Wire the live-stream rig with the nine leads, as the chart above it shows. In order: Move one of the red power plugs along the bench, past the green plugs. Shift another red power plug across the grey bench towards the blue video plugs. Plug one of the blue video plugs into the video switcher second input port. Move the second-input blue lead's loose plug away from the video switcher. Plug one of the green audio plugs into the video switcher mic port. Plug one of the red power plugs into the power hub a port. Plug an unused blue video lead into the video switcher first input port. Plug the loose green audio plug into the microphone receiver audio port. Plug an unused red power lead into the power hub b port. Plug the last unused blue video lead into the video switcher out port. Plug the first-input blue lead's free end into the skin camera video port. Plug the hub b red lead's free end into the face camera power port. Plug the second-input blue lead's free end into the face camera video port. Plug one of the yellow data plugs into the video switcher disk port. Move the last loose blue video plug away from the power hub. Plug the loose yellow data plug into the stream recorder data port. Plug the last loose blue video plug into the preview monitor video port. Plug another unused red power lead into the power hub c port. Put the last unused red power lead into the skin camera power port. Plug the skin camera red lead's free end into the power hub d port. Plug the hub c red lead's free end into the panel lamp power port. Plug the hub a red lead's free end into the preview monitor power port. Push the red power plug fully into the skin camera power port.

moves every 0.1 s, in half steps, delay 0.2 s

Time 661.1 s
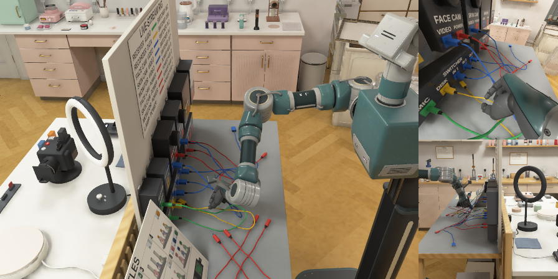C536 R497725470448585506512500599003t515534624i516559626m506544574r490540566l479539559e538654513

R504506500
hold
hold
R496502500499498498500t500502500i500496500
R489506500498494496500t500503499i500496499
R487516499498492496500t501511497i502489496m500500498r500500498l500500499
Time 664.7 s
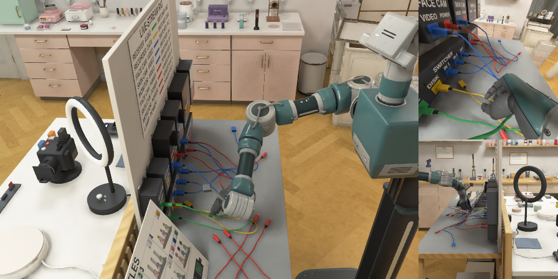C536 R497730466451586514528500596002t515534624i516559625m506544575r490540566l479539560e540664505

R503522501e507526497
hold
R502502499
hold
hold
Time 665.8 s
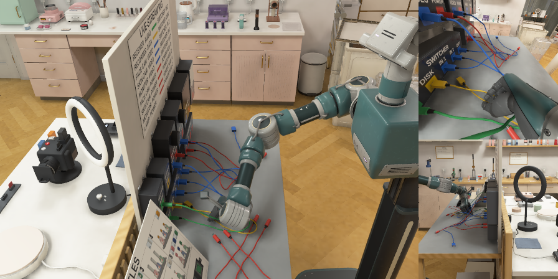C536 R496737467451585517533500594000t515538624i516557626m506544575r490540566l479539560e543674504

R502504499t500506500i501493498
R504508498e506514498
R511506495t500505499i500496499
R518504492500498500500t500510496i501489496m500500498r500500499l500500499
R529502486t500516494i503484494m500500497r500500497l500500497
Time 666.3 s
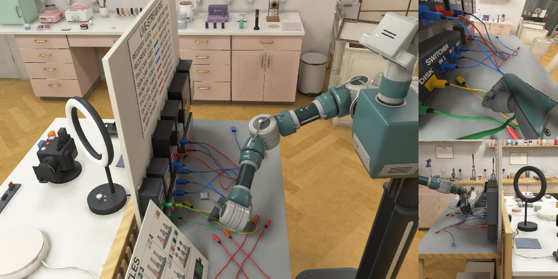C536 R496738466451585518533500594000t516541626i517552626m506544575r490540566l479539560e543675504

R539502479500496500500t501520493i504480492m500500497l501500497
R546502476500496500500m500500497r500500497
R548502476500496500500m500500497r500500497l501501498
R546502476500496500500m500500497l501500498
R541502479501496497500t501522492i504481491m500500497r500500497l500500498
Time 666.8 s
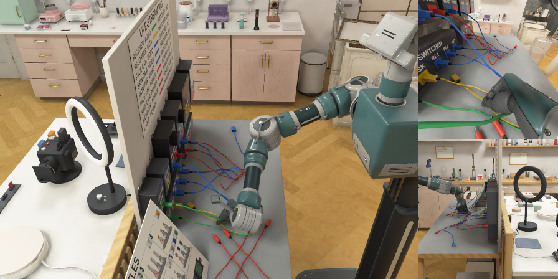C536 R503738463450585516531500595000t516541626i517550625m506544571r490540563l479539557e544676503

R528502484m500500497r500500497l500500498
R512502493500498500500m500500497l500500498
Ri504480491m500500497r500501497l500501498
Rm500500497l500501498
hold
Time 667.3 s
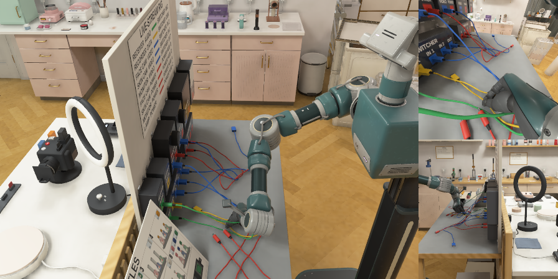C536 R511738459449585515528500596000t516543626i517552626m506544566r490540559l479540553e543673501

R506502500m500501498r500501499l500501499
R512502497l500501499
R523502497r499502499
R535502496
R545502494
R549502493
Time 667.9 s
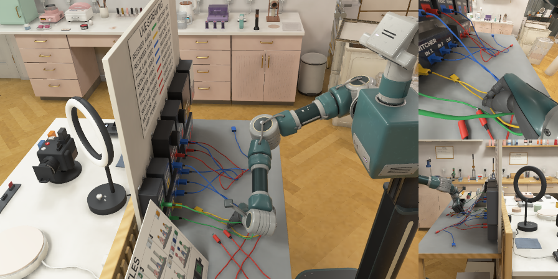C536 R512738459449585515529500596000t516543626i517552626m506545563r490541556l478542551e543673501

R549502493
R549502493
R539502495
R523502497
hold
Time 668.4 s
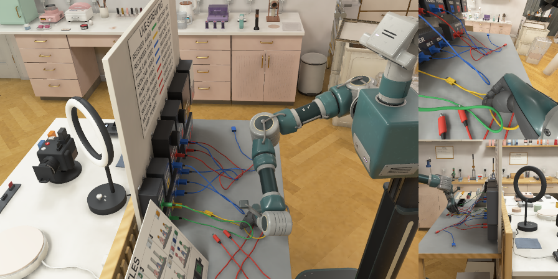C536 R523738457449585515529500596000t516543626i517552626m506545563r490543556l478542551e543670499

hold
hold
R498500516500496500500t501518493i504481492m500500501
R490498532500492500500t500506497i501493497m500499504r500499504l501499503
R466496542500492500500t500491499i499508500m500500506r500498508l501497505e491498545
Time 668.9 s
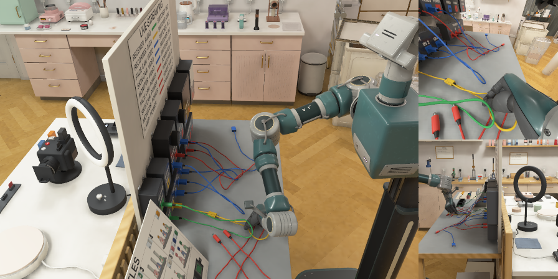C536 R527738457449585515528500596000t516543626i517552626m506545563r490543556l478542551e543670499

R445498540501496502500t500485499i498514500m500498508r500499506l501498507e493500542
R434500534502502504500i498514500m500498505e496496526
R435498525502506506500i499512500m500499504r500500502l500500504
R446498516502506506500t500496500i500505500m500500502r500500502l500500502
R460500512502506506500i500501500
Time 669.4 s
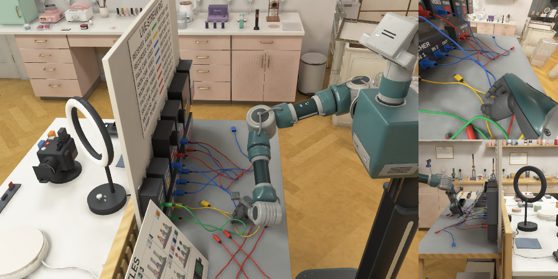C536 R516738466448584513525500597007t515531624i515563625m506543571r490541563l479539558e541668508

R479500507m500501502r500500502
hold
Rr500499501
hold
R502494499
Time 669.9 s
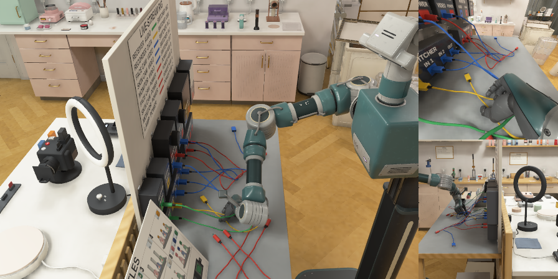C536 R506738469446582516529500596013t515527624i515567625m506544574r490541566l478539560e541667508

R502474499
R500454500500504500500e493466505
R494454507500514500500e494468502
R488466514501526502500
R483482516501532502500
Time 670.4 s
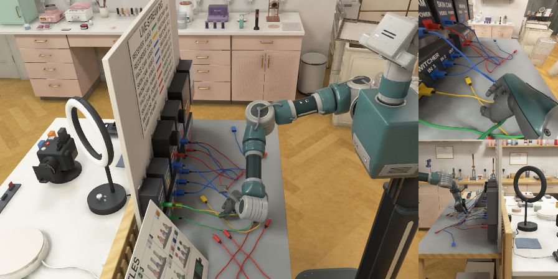C536 R506733469446582517530500596013t515527624i515567625m506544574r490540566l478539560e540664508

R481490517501534502500
R482496518502536504500
R484496518503536503500
R482496518503536501500
R482494518501534502500
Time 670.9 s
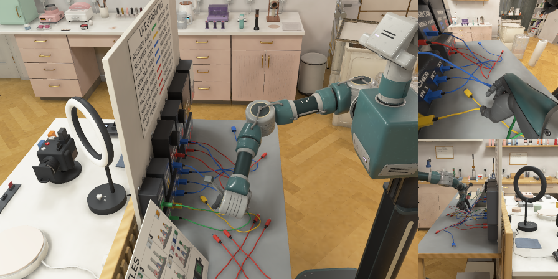C536 R501728475452581534558500581013t515527624i515567625m506544574r490540566l478539560e540662506

R484496518501532502500
R485496515501528502500
R488498514503524501500
R491498510503518501500
R496498506501510502500
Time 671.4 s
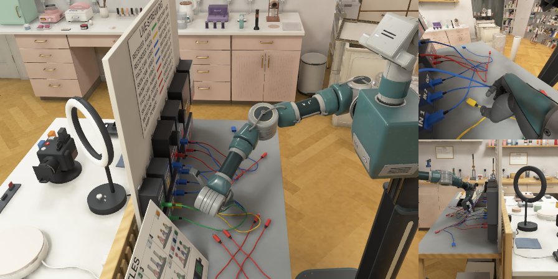C536 R497727480463580546578500563013t515527624i515567625m506544574r490540566l478539560e541661499

hold
hold
R502498499500500500500
R501500502
R491514515
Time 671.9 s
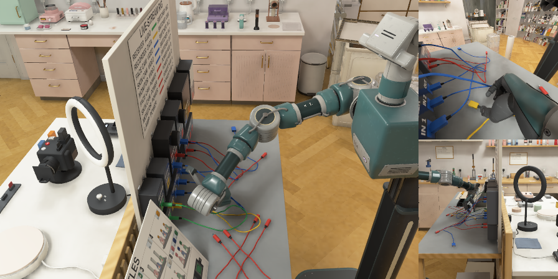C536 R495727481466580550583500556013t515527624i515567625m506544574r490540566l478539560e542661496

R482528529e506532500
R477538533500502500500e513548495
R482544529e518552486
R492540516e518544480
R500532506e517534478
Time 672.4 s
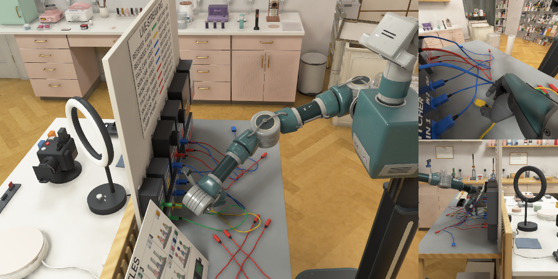C536 R491733487467580550584500555013t515527624i515567625m506544574r490540566l478539560e543667496

R504518500
hold
hold
R503502501500500496500t498502500i500498500
R501500502504500494500t498505500i500495500
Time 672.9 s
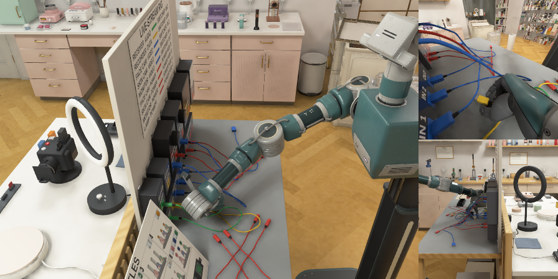C536 R490738488467580551584500555013t517527624i515566625m506544574r490540566l478539560e546674493

hold
R505500502501500497500t498505500i500495500
Rt498505500i500495500
Rt498505500i501495500
Rt498505499i501495499
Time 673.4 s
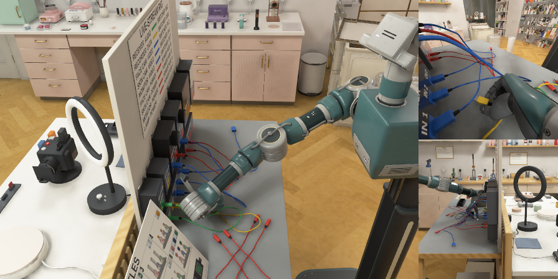C536 R489738488469580552583497555007t517531625i515561626m506544574r490540566l478539560e548675488

Rt499516495i502486495m500500498r500500498l501500498
Rt500525491i504477491m500500497r500500497
Rt501528489i505475489m500500497l501500497
Rm500500497r500500497
R505496502m500500497r500500497l501500498
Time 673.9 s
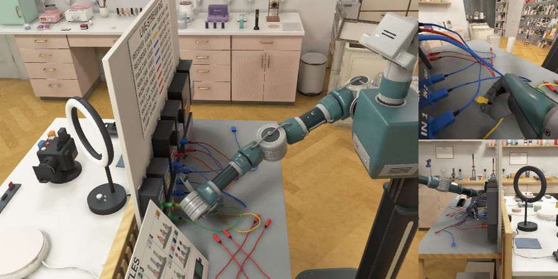C536 R489738488469580552583497555004t517533625i518559626m506544572r490540564l479539558e548675488

R508492494m500500497l500500498
R511484485t500523491i504478491m500500497r500500497l500500498
R516476472t500516495i503485495m500500497l500500498
R517470467t499513496i502488496m500500497r500501497l500501498
R514466477m500500497l500501498
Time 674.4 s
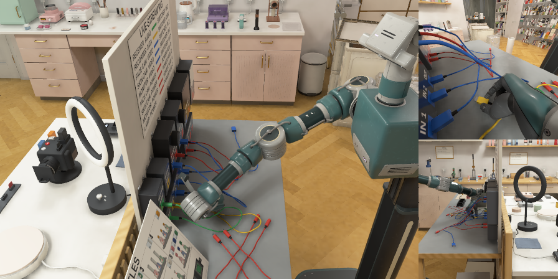C536 R490737487469580552583496555003t517533625i516559626m506544568r490540561l479539555e547674489

R509466490m500500497r500501498l500501498
R506478500t501515496i502485495r500501498
R504492500t501513496i502487495m500501498l500501499
Rr500501499l500501499
Ri502487496r500502499
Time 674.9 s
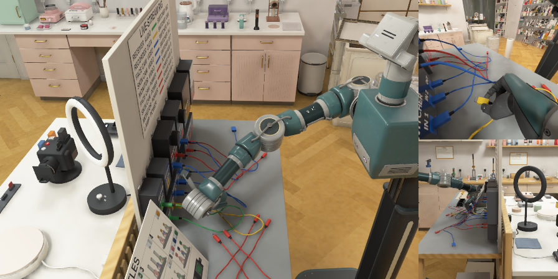C536 R492730482469580552583496555004t515533625i516560626m507544564r490541557l478541552e545666490

hold
hold
hold
hold
R504498500
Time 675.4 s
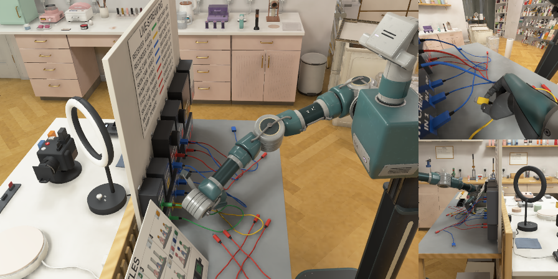C536 R492730482469580552583496555004t515533625i516560626m507545563r490543556l478542551e545666490

hold
hold
hold
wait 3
R508490494500490500500
R512482486498480501500
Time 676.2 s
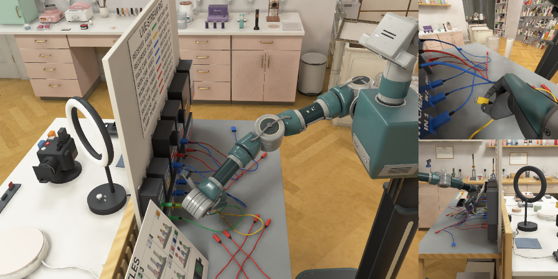C536 R492730482469580552583496555004t515533625i516560626m507545563r490543556l478542551e545666490

R513474479498474501500t501514496i502485495
R515468474497468499500t502517495i503482494
R516464472497464499500t501513496i502486495e489468531
R514462472497462499500t502516495i503484494e491472530
R509458475498462501500t501513496i502486495e492472523
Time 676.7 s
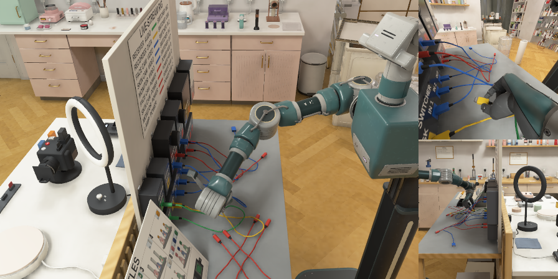C536 R495724477459581543569497572004t515533625i516559626m507545563r490543556l478542551e541659496

R501452476499464503500t501515496e495472524
R495446478499464503500t501513496i501487496e496472526
R490442480500462504500e496470526
R480436482500464506500e498462520
R472438484500466504500e501450517
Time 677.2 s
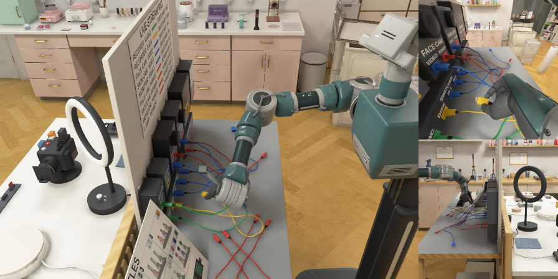C536 R495711470446581525541499591004t515533625i515560626m507545563r490543556l478542551e539651504

R452444489499474503500e501458508
R436456496501482502500e501486502
R437476500500490500500t502514496i503485495e498516496
R449486502e500522496
R475494502t502517495i503482494e500516494
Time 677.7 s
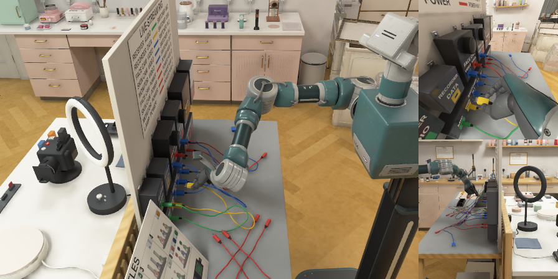C536 R484698467440579511518500598004t515533625i515560626m507545563r490543556l478542551e539641508

Rt502514496i502485495e499510498
Rt501513496i501486495
R502500499
Rt502513496
hold
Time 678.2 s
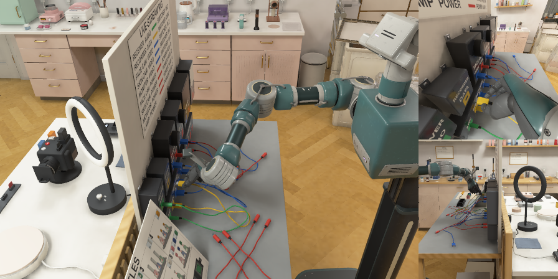C536 R477696467439579510516500599004t515533625i516560626m507545563r490543556l478542551e539645507

hold
hold
hold
R503500497
hold
hold
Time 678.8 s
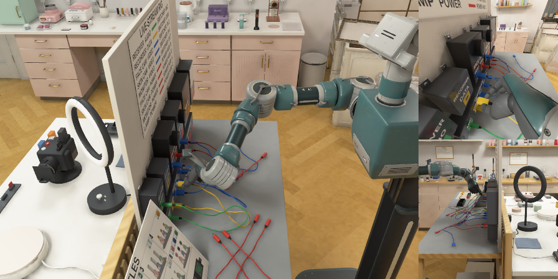C536 R477696467439579510516500599005t515532625i516559626m507545563r490543556l478542551e539645507

hold
R493498503504494500500
R485498506507490501500e500508504
R479498507e501512502
R480500504e501516497
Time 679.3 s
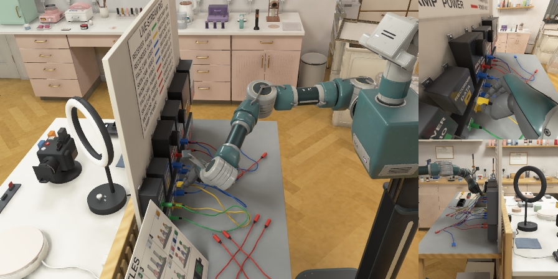C536 R475696467439579510514498599005t515532625i516559626m507545563r490543556l478542551e539645507

R483498501e500516496
R489500500e500514496
R496502500e498514496
R496498502
Rt502516495i503485494
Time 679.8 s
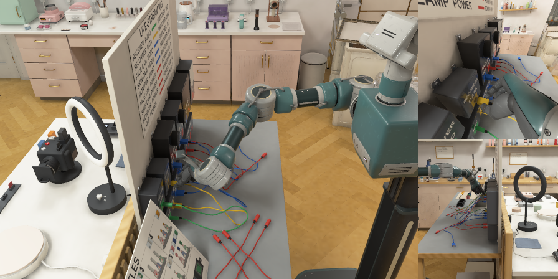C536 R471697468439578510512497599005t515533625i516559626m507545563r490543556l478542551e539648507

Rt502519494i503482493
Rt503521493i504480492
Rt503523492i504478491
Rt505529488i505472487
R494500500t506538481i505463479
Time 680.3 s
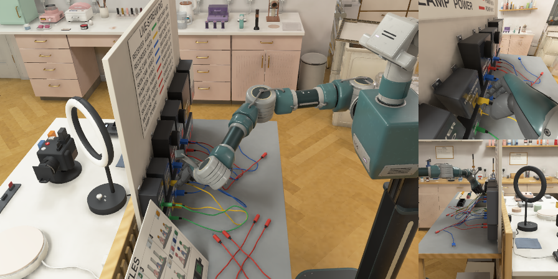C536 R470697468439578510512497599004t514533625i517559626m507545563r490543556l478542551e539649507

R487500499t507538480i505462477
R488498496
R490500496i508462478
hold
R491502499
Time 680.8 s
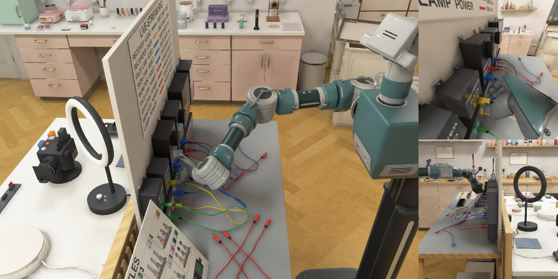C536 R470696468439578510512497599002t512536624i515560626m507545563r490543556l478542551e539649506

Rt510535483
hold
Rt511537480i510456473
R491500495501504502500t512539478i511454471
R490500491501508502500
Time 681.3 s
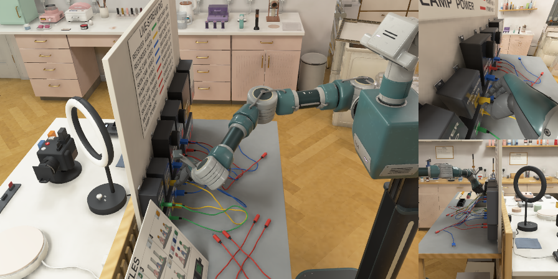C536 R469696468439578510512497599001t512537623i515561626m507545563r490543556l478542551e539649505

R490502491500508500500
R489502494i511452470
R490502498499502503500t511535480i512451469
hold
hold
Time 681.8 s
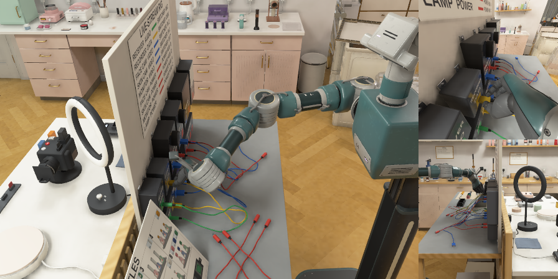C536 R468696467440579513517497598000t513540623i515564626m507545563r490543556l478542551e540650500

hold
R491500499
R489500500
hold
hold
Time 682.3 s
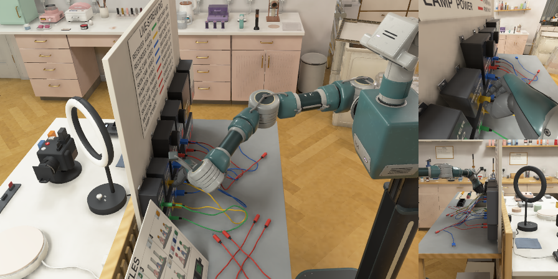C536 R468696467439578513518497598000t513540623i515565626m507545563r490543556l478542551e540650500

R497500499t505519492i505471489
R502500499t500501500i500499500
Rt500499500i500501500
R502494499t500499500i499502500
R516474498t500499499i499502499
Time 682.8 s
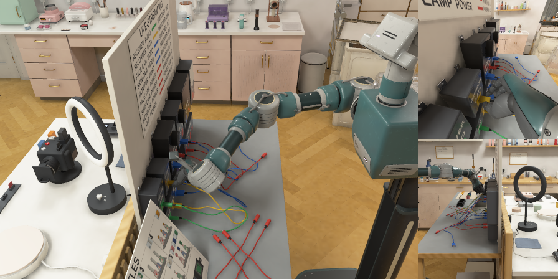C536 R468696467439578513518497598002t513538623i516565627m507545563r490543556l478542551e540650500

R536448498500500500500t501498499i500502499
R561436501t501490500i500505499m500499504r500498504l500499503e496454532
R574442512500504500500t501489502i500502500m500499506e501428539
R567464548500510500500t501491502i500499500r500498507l501498506e503426553
R551486581500514500500i500498500m500500506e505438569
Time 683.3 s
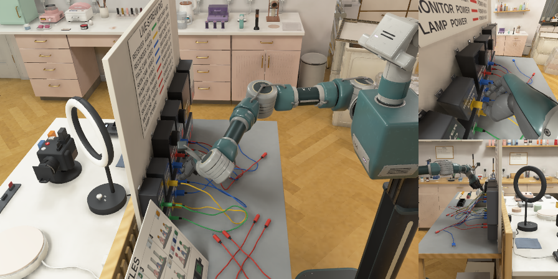C536 R476686467439578513518497598010t514532623i515570625m507544565r490542558l478541552e539644505

R539502599499516498500m500500502r500499504l500500503e508448572
R531504602499518498500t501499500i500499500m500500502l500500502e516442565
R531502602499520498500m500500502r500500502l500500502e520442559
R531500600499520498500r500500502e523446555
R531500600499520498500m500500502e527446549
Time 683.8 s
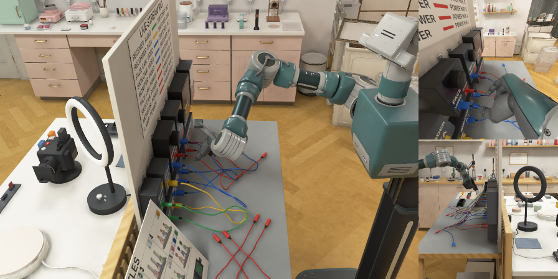C536 R488684490441578521531498595015t515526624i515569626m507544570r490540564l478540558e541626522

R531500600499522498500m500500502e529454549
R530498598500522500500e525476559
R530498598500522500500e523492566
R531500600501524497500
R533498599501526497500
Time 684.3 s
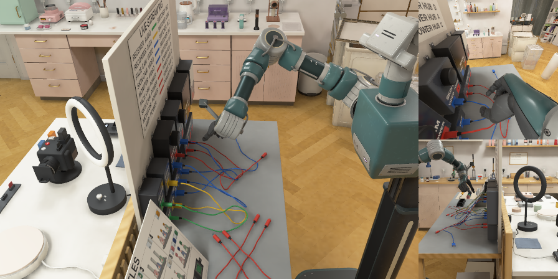C536 R495684517446578531548499588016t515525624i515569626m507544573r490540566l478539559e548613538

R532498597500526500500
R532500597500526500500
R534504596500526500500
R533510595500526500500
R532522593500526500500
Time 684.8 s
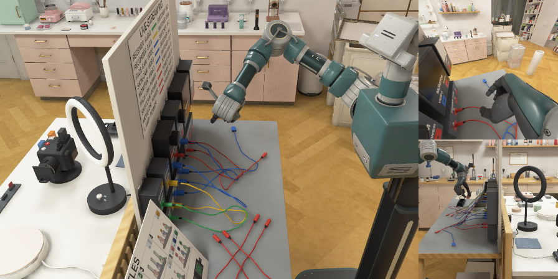C536 R503684542454579541565499576016t515525624i515569626m507544574r490540566l478539559e556614557

R531536589500524500500
R531550585500524500500
R531556580501522502500
R530562576500524500500
R530566572500524500500
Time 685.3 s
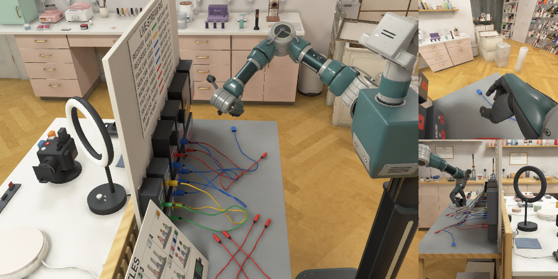C536 R512694570466579550582499557016t515525624i515569626m507544574r490540566l478539559e564620571

R528572566500526500500e508560529
R527572560500530500500e506564526
R524558542500534500500
R520540522501536502500
R518530508501536502500
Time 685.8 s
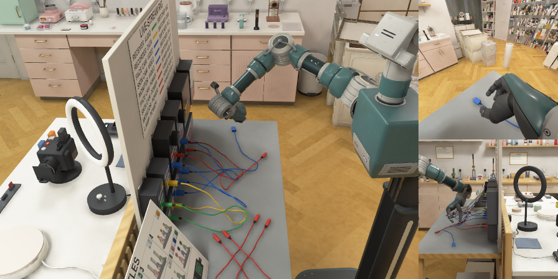C536 R518711587478580556593499538016t515525624i515569626m507544574r490540566l478539559e567633580

R516530506498532501500
R512538512498522501500
R507544517500512500500
R505530511
R503510501
